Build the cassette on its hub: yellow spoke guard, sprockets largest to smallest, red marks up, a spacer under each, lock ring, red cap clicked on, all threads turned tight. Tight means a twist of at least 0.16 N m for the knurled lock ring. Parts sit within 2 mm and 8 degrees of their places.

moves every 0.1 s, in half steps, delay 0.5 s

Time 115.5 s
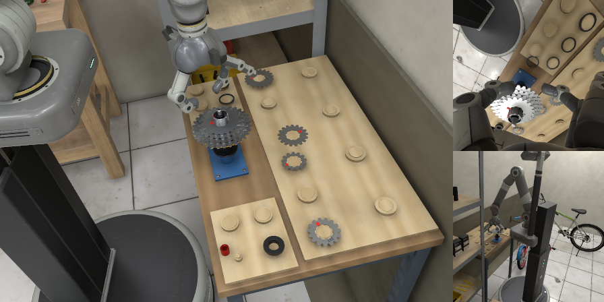C546 R471659442499600500577500564047t500463658i530624658m500534660r470624657e430502424

R503524506484518496500
R500518502488508497500
R498520498
R500514496500500498500
hold
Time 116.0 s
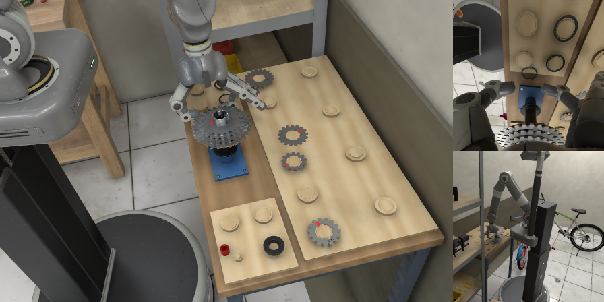C546 R471676447500600491598502521047t500463658i530624658m500534660r470624657e441513445

R500500500
hold
hold
hold
hold
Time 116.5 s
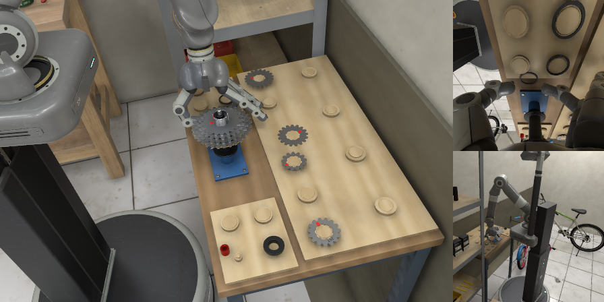C546 R471682447501598483599501512047t500463658i530624658m500534660r470624657e442519457

R498508498506496501500
R498518496512492501500
R501522494
R500522496
R500520500502500500500
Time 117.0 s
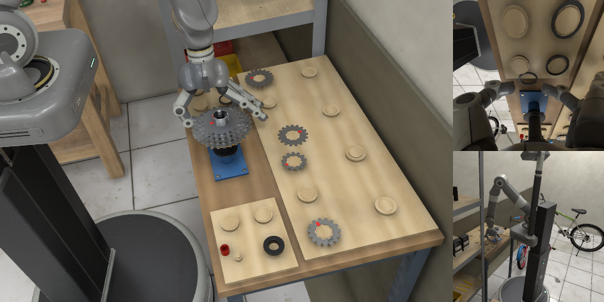C546 R471682447501599483599501513047t500463658i530624658m500534660r470624657e442519457

R500514498
R500508496
R500506498i500502498
hold
hold
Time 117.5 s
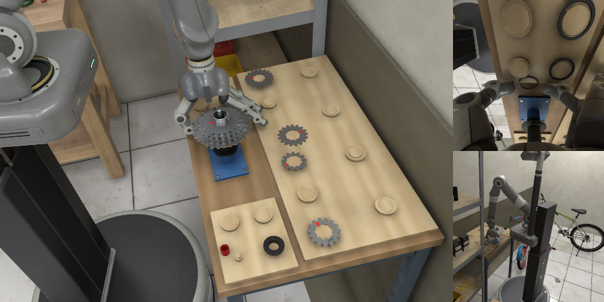C546 R471687447501599488599501516047t500463658i530624658m500534660r470624657e448521453

Rt500508500i500500499m500492501
Rt500501501m500499501
Rt500502500i500498501m500496499r500497503
Rt500504499i500495504m500491498r500493506
Rt500505498i500492507
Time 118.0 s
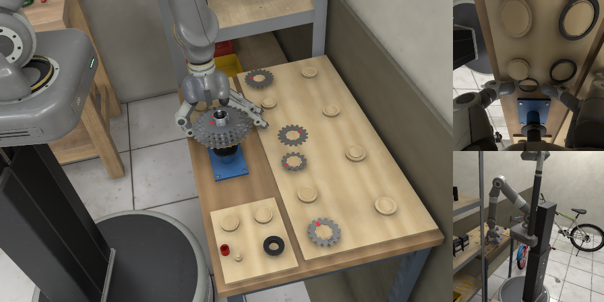C546 R471688447501599489599500516046t500463658i530625657m500534659r470624657e449523453

Ri500490508r500492506
R496502498t500505499i500489509m500495499r500492506
Ri500490508m500494498r500492506
R496502498t500505499i500491507r500492505
R496500498i500490508m500493498r500492505
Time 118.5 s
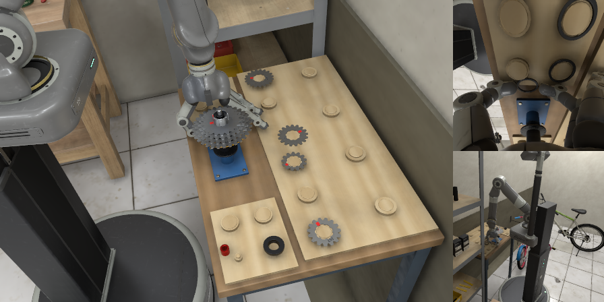C546 R472688447502599489599499516036t500468657i530622659m500527658r470621660e449523453

R496500500t500506498i500489508r500492505
R496500500r500492505
R496496500m500492497r500492505
R496492500r500492505
R496484502i500492505r500493504
